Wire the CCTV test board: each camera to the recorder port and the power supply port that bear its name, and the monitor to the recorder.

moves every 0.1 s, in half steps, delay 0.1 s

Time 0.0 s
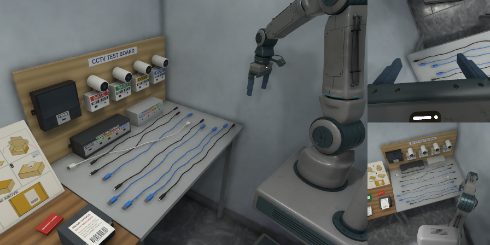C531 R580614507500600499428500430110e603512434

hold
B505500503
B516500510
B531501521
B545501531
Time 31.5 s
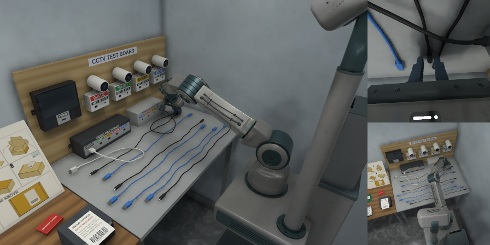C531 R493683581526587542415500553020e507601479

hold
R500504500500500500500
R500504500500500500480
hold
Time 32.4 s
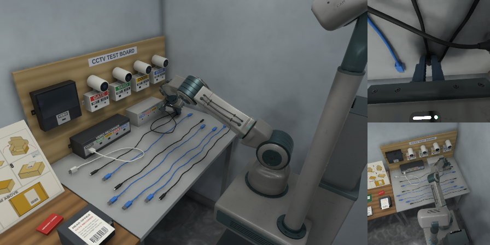C531 R493684581527586543415500553010e507602480

R497458497500496500500
R493430490500488500500e507458476
R486422483500480500500
R478438477500472500500
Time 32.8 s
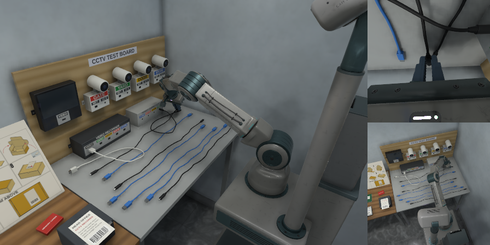C531 R491671579523586545411500545010e509594475

R474462473500466500500
R469480471500462500500
R468488473500462500500
R471496473500464500500
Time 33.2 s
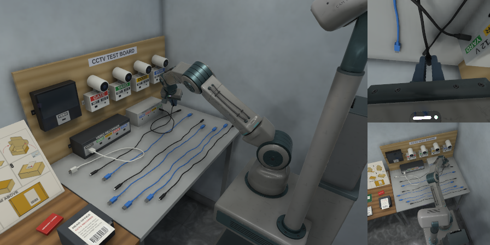C531 R486666574511586549403500523010e512586470

R469500471500464500500
R468504470500464500500
R469506471500464500500
R471508473500462500500
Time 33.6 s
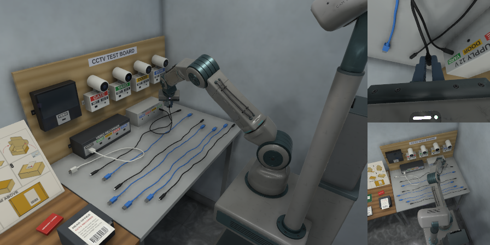C531 R479666567498586550400500495010e516578467

R472508471500462500500
R474510470499464499500
R475512471499464499500
R475512471499464501500
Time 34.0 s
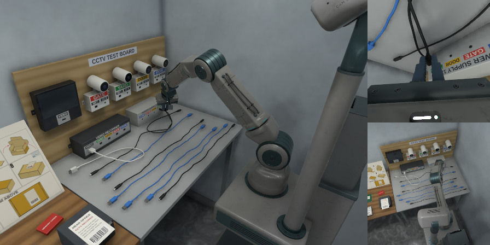C531 R473668561484586548406501467010e521573468

R478512471499464501500
R478512471500462500500
R479514473500462500500
R481516474500464500500
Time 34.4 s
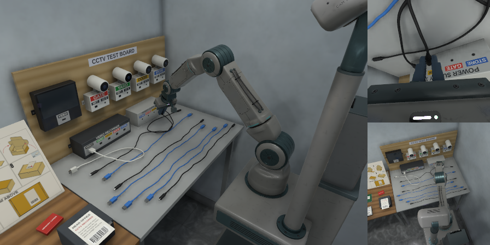C531 R468671555471586541419501442010e528570473

R479516476500464500500
R476516481499464501500
R476516490499468501500
R473512504500478500500
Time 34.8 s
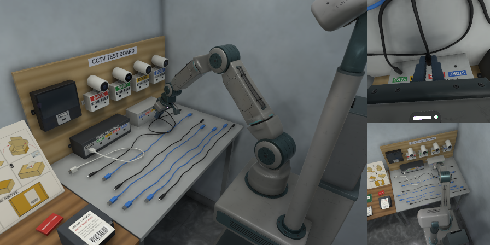C531 R462675550460586531439500421010e537571484

R469510511500488500500
R480504508
R496502504
hold
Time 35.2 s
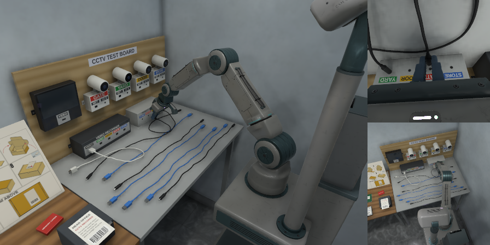C531 R458676551459586528444500417010e536574487

R500500500500500500500
hold
R490498504
R481498510
R483500511
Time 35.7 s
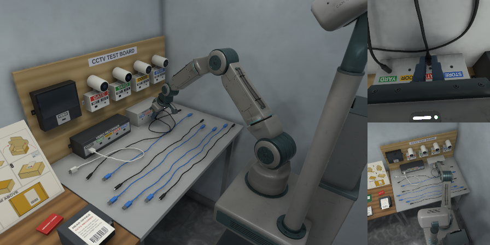C531 R457676552458586528444500417010e535575487

R487500507
R487498507
R486500508
hold
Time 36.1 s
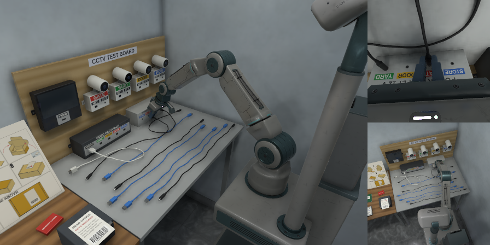C531 R454676554459587528444500417010e533578488

R491500506
hold
hold
R484500510
R479500515
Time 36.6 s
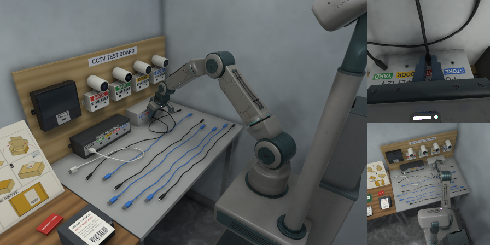C531 R454676554460587528444500417010e532578488

R479500515
hold
hold
R493500504501500501500
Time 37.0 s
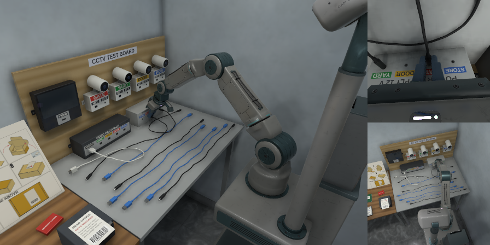C531 R453676555460588527444500417010e532579488

R500500500500500500515
R501500499
hold
hold
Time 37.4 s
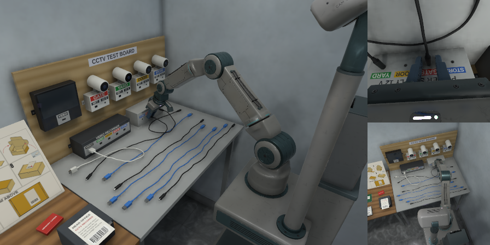C531 R453676554460588527444500417025e532579488

R503496500
R513482496500502500500
R526466492500506500500
R538466496500516500500
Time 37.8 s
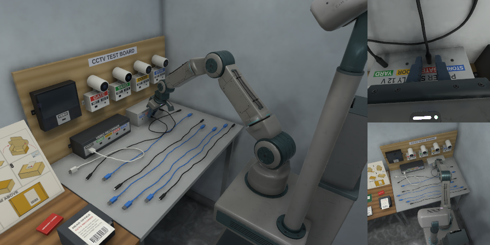C531 R455673554460588527443500418025e533577487

R544476505499528499500
R541488511497534497500
R539496515497536497500
R539500515499536499500
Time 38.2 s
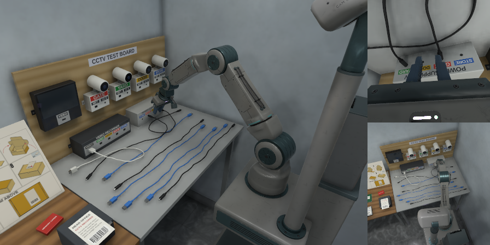C531 R465669556469589535425500434025e532571479

R539502518499536499500
R539500518499536499500
R539502518497536497500
R539502518497536497500
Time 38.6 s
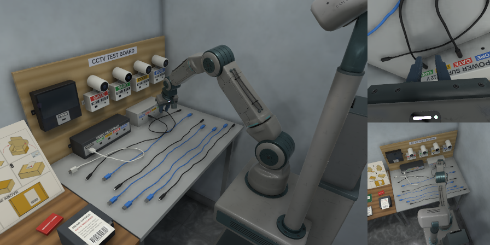C531 R472669559479589540411500454025e529571475

R538502519497536500503
R538500519497536500500
R539500518499536499500
R538502516499536499500
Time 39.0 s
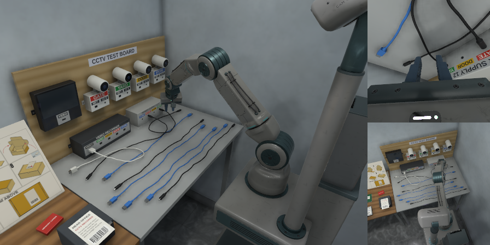C531 R482669564493590543401500484028e524573472

R538500516497536500500
R539498518497536500500
R541500516497536500500
R541500516497536500500
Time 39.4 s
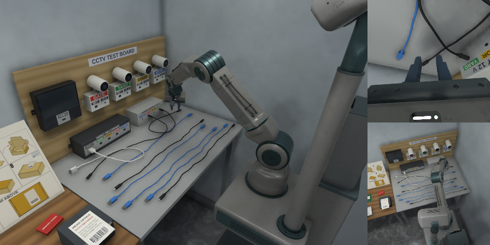C531 R491669567505591541401500511028e521576472

R541498516497536500500
R538498516499536501500
R538498516499536501500
R539500515497536500500
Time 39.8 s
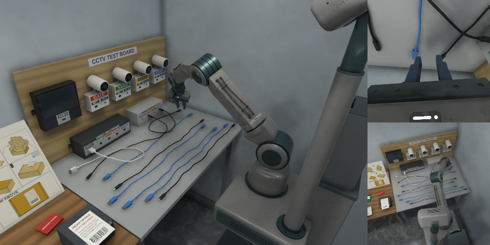C531 R499669571515592537408500538028e519580474

R539502515497534500500
R537504515499532501500
R534506515499530501500
R524512510499524501500
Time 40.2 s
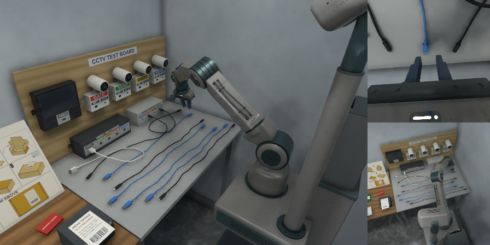C531 R506670574522592531418500558028e518583477

R515518507500514500500
R508512503500506500500
hold
hold
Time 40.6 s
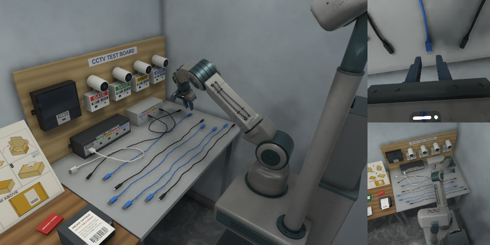C531 R509672575525593528424500565028e517586480

hold
R499512501504500496500
R501526504510498490497
R501542504514498489500
R501548504514498489500
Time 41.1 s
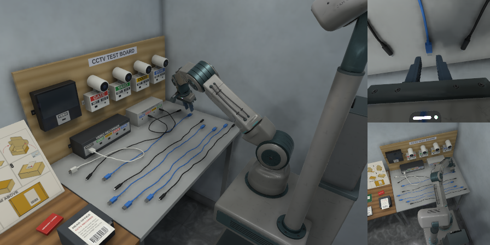C531 R509675575527591532424500565025e515588479

R500542503509498492500
R499530501
R503514500
hold
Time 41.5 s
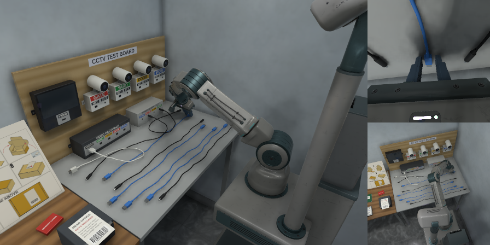C531 R509684576532587538423501564025e510595477

R500504500500500500475
hold
hold
hold
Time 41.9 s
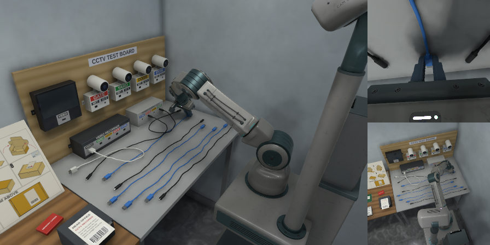C531 R510684576532587538423501564014e510595477

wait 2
R499482501
R497456503
R496426501
R492410500500498500500
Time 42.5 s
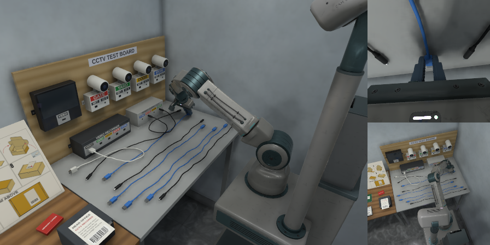C531 R509678576532587538423500564014e511591476

R486402494500494500500
R479400487500490500500
R471402478500484500500
R462410470500480500500
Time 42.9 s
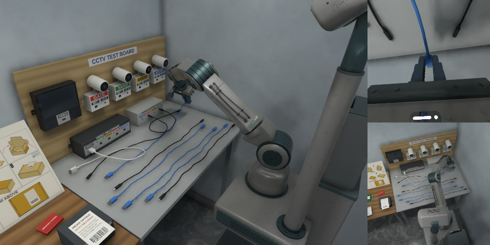C531 R506659575530587540420500560014e515583472

R453428457500472500500
R444446448500468500500
R443468444501464499500
R440488444500464500500
